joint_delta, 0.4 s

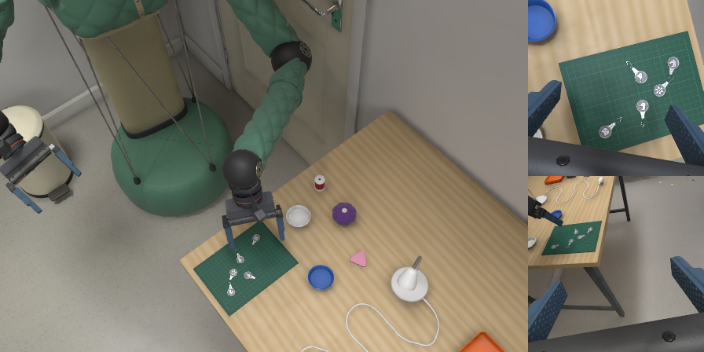R joints 2 36 10 138 -133 74 5, 640 -348 255, 79 33 -51, 37 -93 -3, 110. L joints 48 16 -45 88 -147 89 25, 918 15 100, 40 -13 -91, -31 -95 0, 110. Torso joints 724. Camera 1488 -157 1347, -49 19 -85, 47 88 -8

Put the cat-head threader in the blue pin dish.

R500500499500499500500500 L510501484489514494509500
